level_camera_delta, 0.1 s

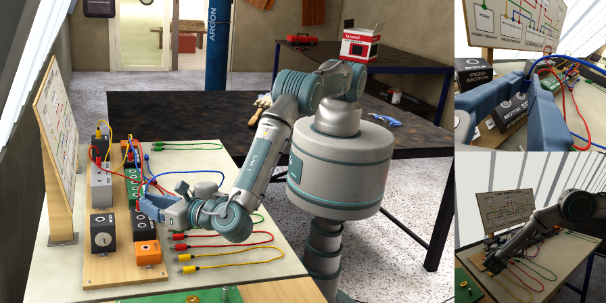R -160 555 992, -83 13 54, 54 -1 84, 11. Base. Camera 655, 3 38 92, 100 -7 0

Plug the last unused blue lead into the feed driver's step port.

R491503506500500500489 B500500500
